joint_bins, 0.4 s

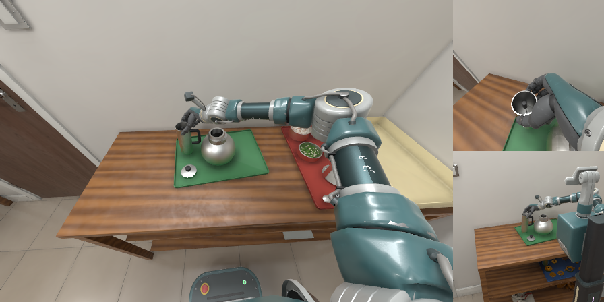R joints 94 25 -108 84 -112 22 -90, 658 111 944, -4 69 -72, 100 6 0, 53, tips 15 8 125, 21 76 126, 4 76 126, -12 69 122, -28 71 109. Torso joints 644. Camera 133 -12 1363, 65 -8 -75, -12 -99 0

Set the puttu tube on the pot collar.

150 131 134 132 165 143 105 101 127 129 127 128 128 128 128 128 128 128 126 127 128 128 128 128
